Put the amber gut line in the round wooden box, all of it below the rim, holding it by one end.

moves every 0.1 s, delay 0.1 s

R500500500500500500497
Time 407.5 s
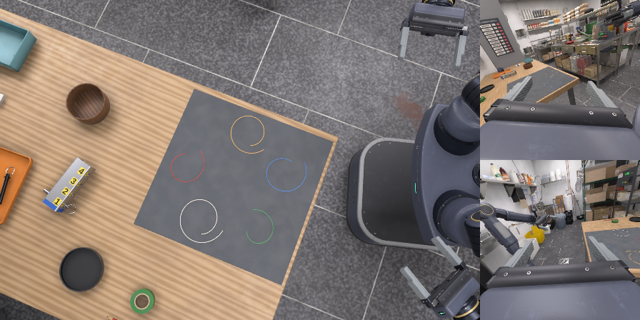C578 R607708351479507403403509522110e695694388 L602729246441507581578531554110e694692238

R497501499501501500500
R492503496502502499487
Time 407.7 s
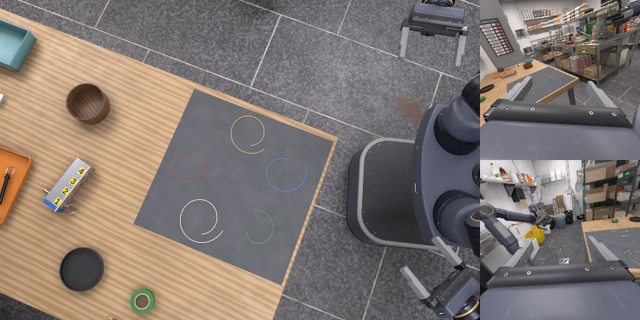C578 R607708351479507403403509522110e695694388 L602729246441507581578531554110e694692238

R483507492504503497500 L501499500
R473513488506506495475
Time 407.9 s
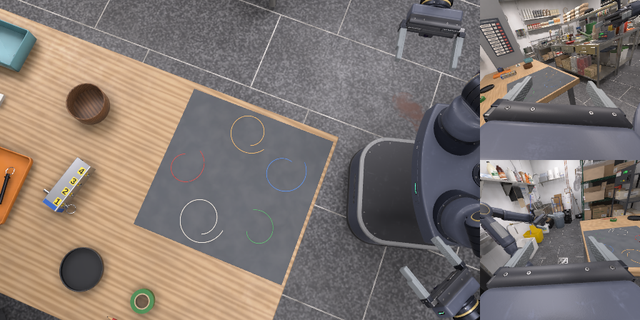C578 R603710349476511403404510525097e693693388 L602729246441507581578531554110e694692238

R464518485508508494500
R458520483510509494488
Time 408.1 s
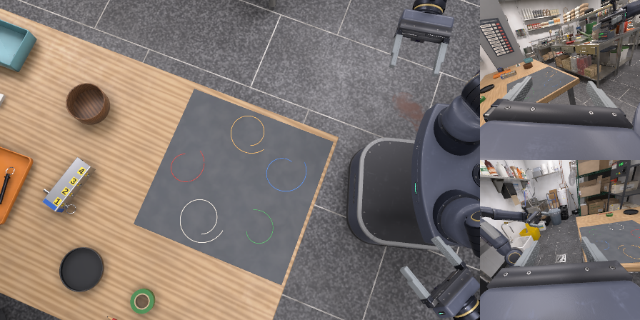C578 R598713347473515405405512529084e691693387 L602729246441507581578531554110e694692238

R454521481511510493500
R453523481511511492488
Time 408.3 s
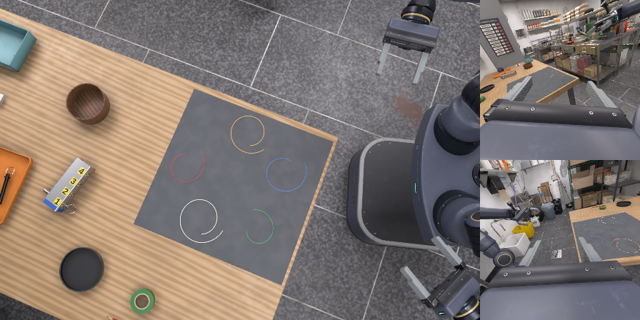C578 R589717343468524408408514536072e686691385 L602729246441507581578531554110e694692238

R454523482511511493500
R454524482512511493487
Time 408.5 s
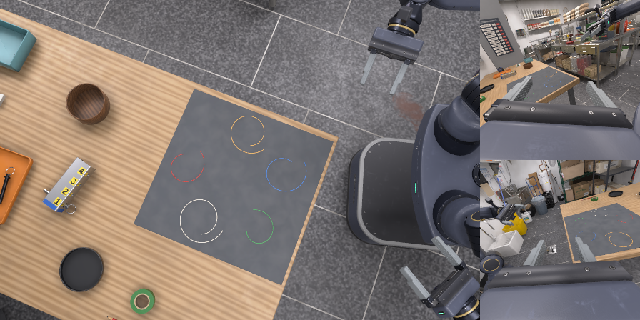C578 R579722339463533413412517544060e679690382 L602729246441507581578531554110e694692238

R455523482511511493500
R456523483511511493488
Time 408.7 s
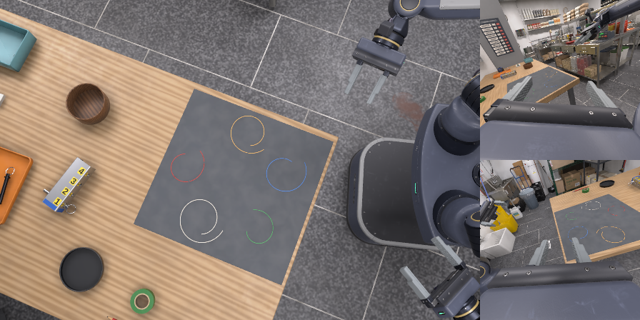C578 R569727335459542419416517552047e672690379 L601729246441507581578531554110e694692238

R455525483511511493500
R457525484511510493490e464504467
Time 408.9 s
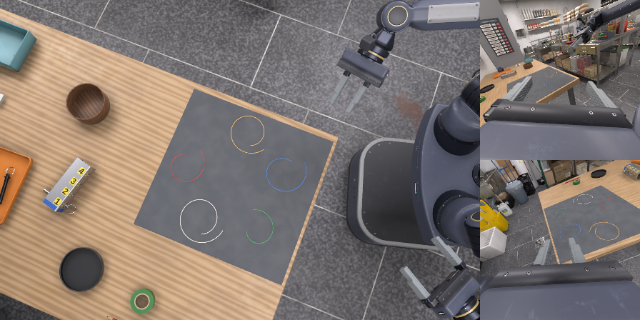C578 R557734330454553428423517561035e661690371 L601729246441507581578531554110e694692238

R457526484511511493500
R457526483511511493495
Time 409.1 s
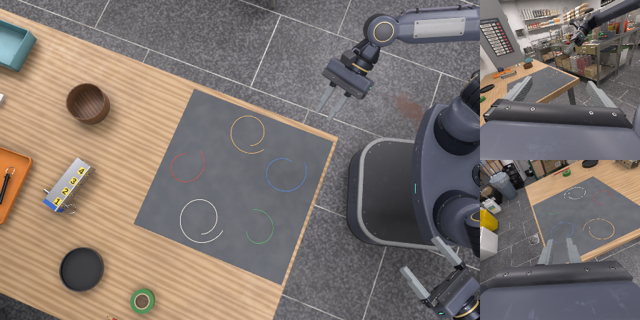C578 R550738328453559434427516566025e657691368 L601729246441507581578531554110e694692238

R459527485511511493500
R459529485511510493500
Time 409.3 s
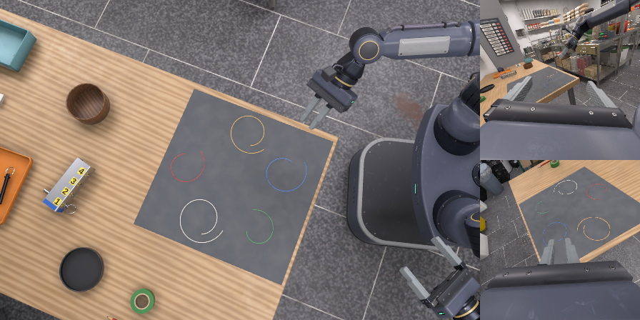C578 R538745323452569446435513575020e644695355 L601729246441507581578531554110e694692238

R461529485511510493500
R463531487511511493500
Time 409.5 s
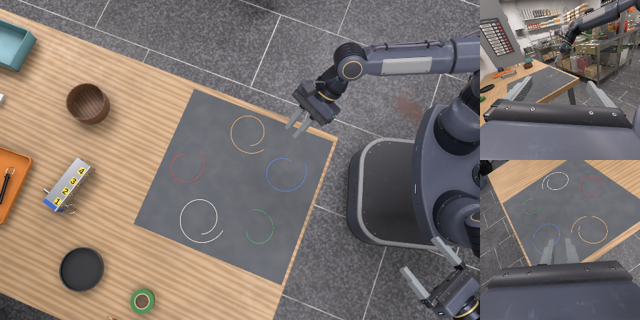C578 R532750321452574452439511578020e640697351 L601729246441507581578531554110e694692238

R466534488511510494500
R470535490510509494500
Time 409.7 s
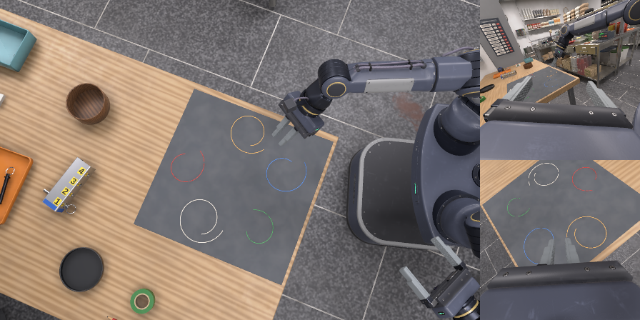C578 R522759317453581465447507585020e628707340 L601729245441507581578531554110e694692238

R477533492508508495500
R484528494507507496500
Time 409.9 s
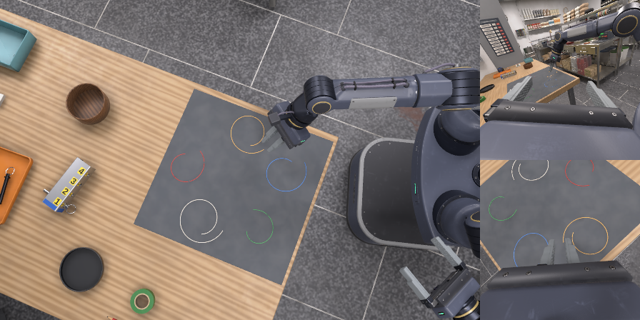C578 R518765315455584471452504587020e624712337 L601729245441507581578531554110e694692238

R490520497505505498500
R495511499502503499500
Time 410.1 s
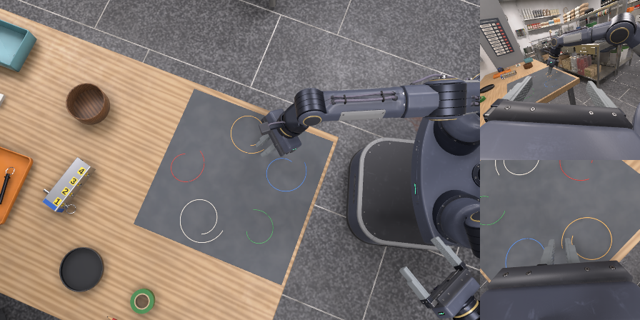C578 R514771314456587478456501590020e618720332 L601729245441507581578531554110e694692238

R498504501
R500501501
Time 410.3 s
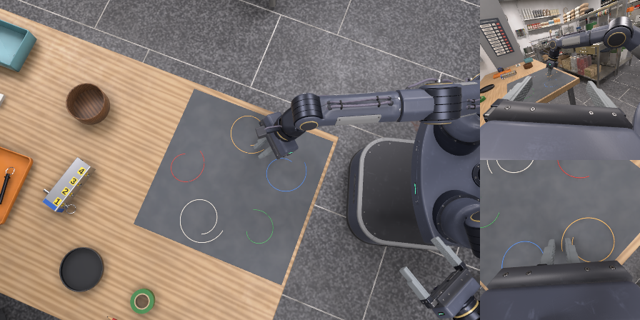C578 R514773314456587479458500591020e618721332 L601729245441507581578531554110e694692238

R501499500500500500500
R501499500
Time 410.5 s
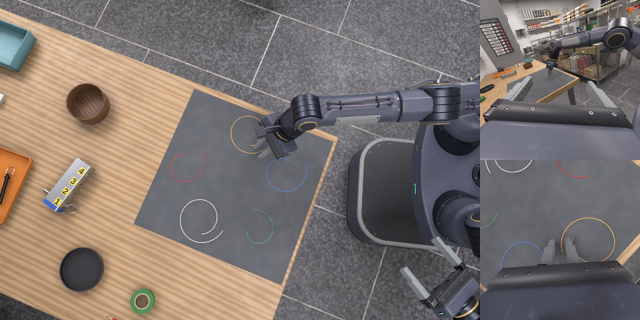C578 R513773314456587479458500591020e617721332 L601729245441507581578531554110e694692238

hold
hold
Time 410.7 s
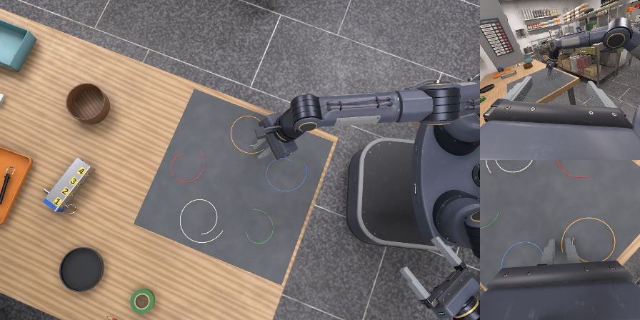C578 R513773314456588479458500591020e617721332 L601729245441507581578531554110e694692238

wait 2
R502498502
hold
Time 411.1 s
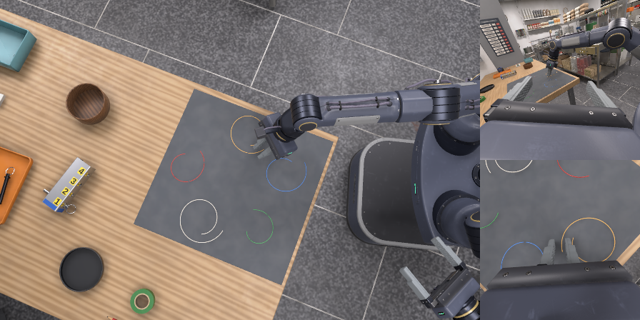C578 R513773314456588479458500591020e617721332 L601729245441507581578531554110e694692238

hold
hold
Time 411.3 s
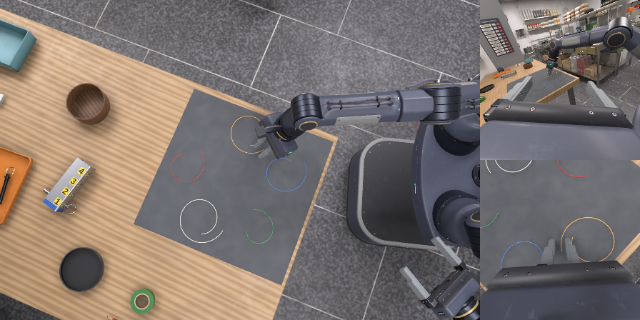C578 R514773314456587479458500591020e617721332 L601729245441507581578531554110e694692238

R501501501
R501503502
R501505502
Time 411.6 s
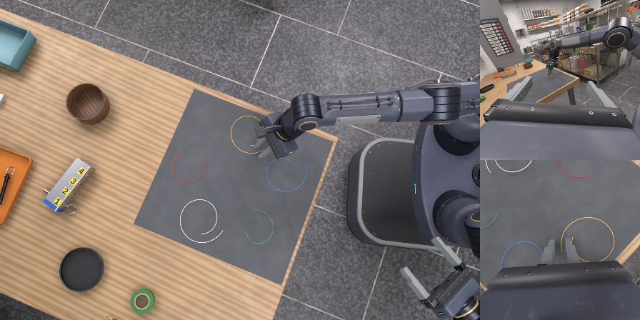C578 R514773314456587479458500591020e618721332 L601729245441507581578531554110e694692238

R501505503
R501503502
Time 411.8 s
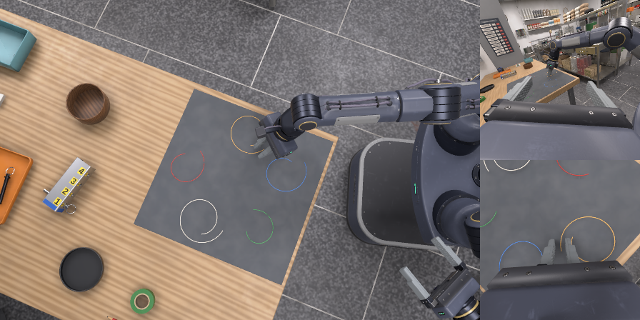C578 R514774315456587479458500591020e617721332 L601729245441507581578531554110e694692238

R501501501
R501501500
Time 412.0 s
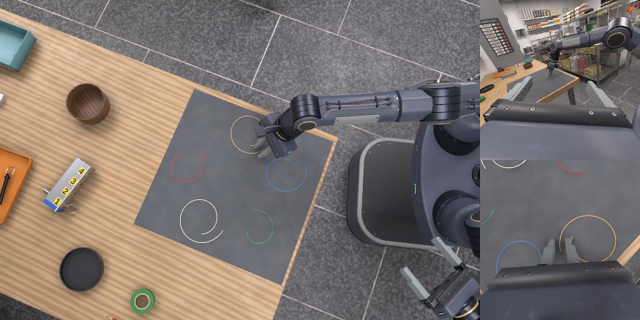C578 R514775315456587479458500591020e617721332 L601729245441507581578531554110e694692238

R501501501
R501501501
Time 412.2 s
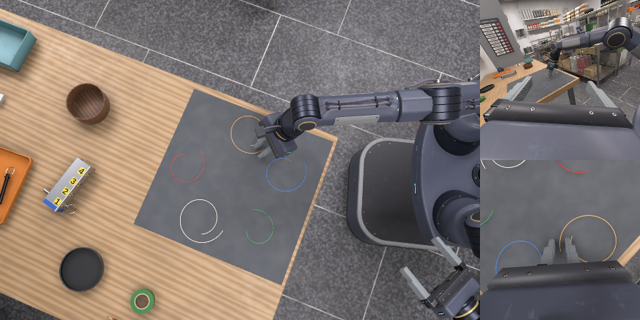C578 R514775315456587479458500591020e617721332 L601729245441507581578531554110e694692238

hold
hold
R501499500
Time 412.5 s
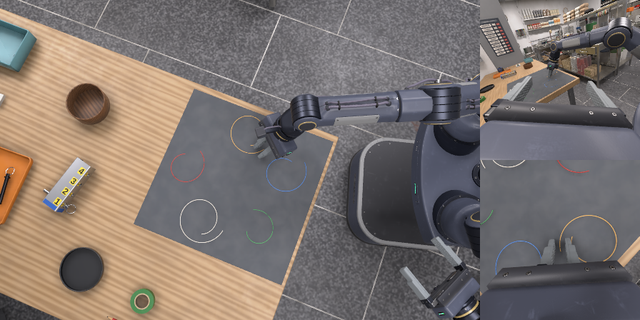C578 R514776315456587479458500591020e617721332 L601729245441507581578531554110e694692238

R501498500
hold
hold
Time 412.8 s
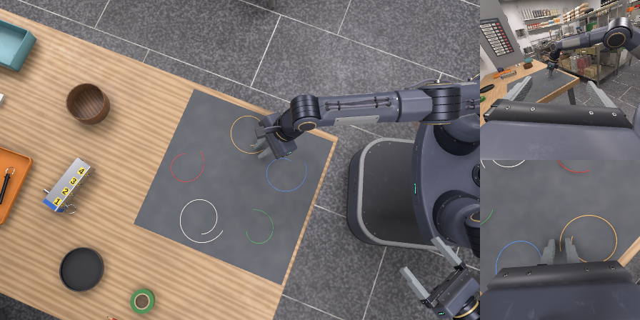C578 R514775315456588479458500591020e617721332 L601729245441507581578531554110e694692238

R500500500
R500501500
R501501501
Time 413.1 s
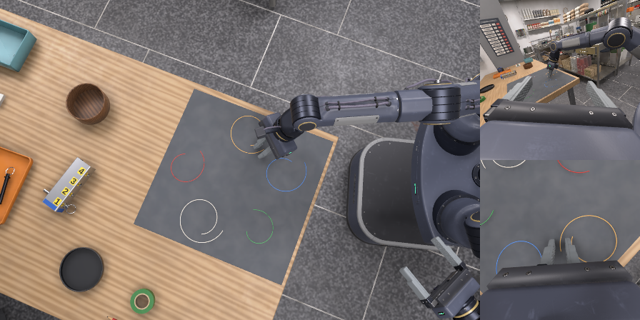C578 R513775314456587479458500591020e617721332 L601729245441507581578531554110e694692238

hold
hold
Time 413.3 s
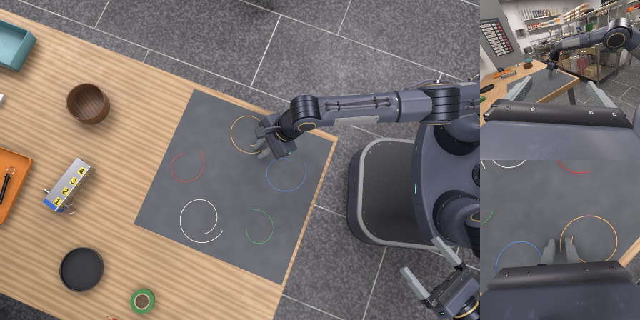C578 R513776314456587479458500591020e617721332 L601729245441507581578531554110e694692238

R501501501500500500480
hold
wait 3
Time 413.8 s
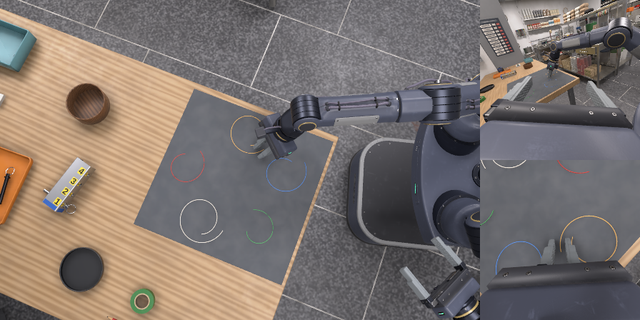C578 R513776314456587479458500591019e617721332 L601729245441507581578531554110e694692238

hold
hold
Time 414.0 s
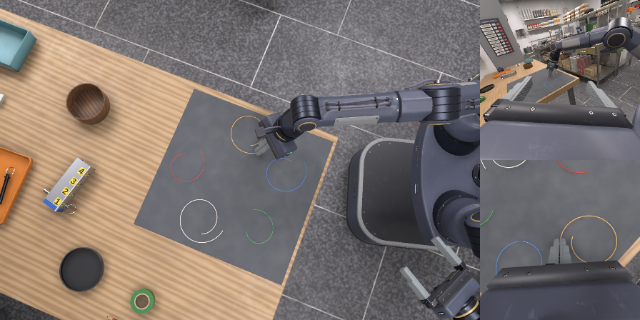C578 R513776314456587479458500591000e617721332 L601729245441507581578531554110e694692238

hold
R501499501
R501496501
R501489502
